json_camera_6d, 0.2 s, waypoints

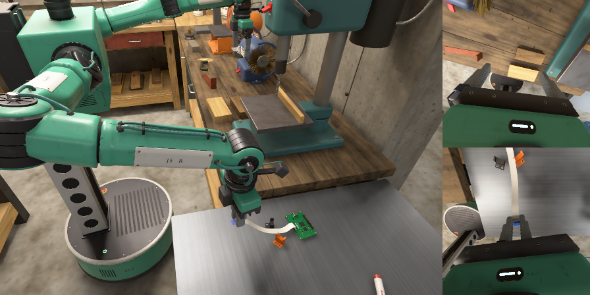R 41 170 649, 0 78 62, 38 58 -72, 16. L 81 -411 1117, 0 77 63, 34 59 -73, 110. Camera 680, 0 -77 -63
{"right": {"position": [0.041, 0.170, 0.649], "rotation": [0.927, -0.236, 0.292, 0.375, 0.579, -0.724], "gripper": 0.016}, "left": {"position": [0.081, -0.411, 1.117], "rotation": [0.940, -0.217, 0.264, 0.342, 0.594, -0.728], "gripper": 0.110}}

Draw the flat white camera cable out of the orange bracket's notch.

{"right": {"position": [0.020, 0.203, 0.672], "rotation": [0.936, -0.222, 0.273, 0.352, 0.588, -0.728], "gripper": 0.014}, "left": {"position": [0.081, -0.411, 1.117], "rotation": [0.940, -0.218, 0.264, 0.342, 0.594, -0.728], "gripper": 0.110}}
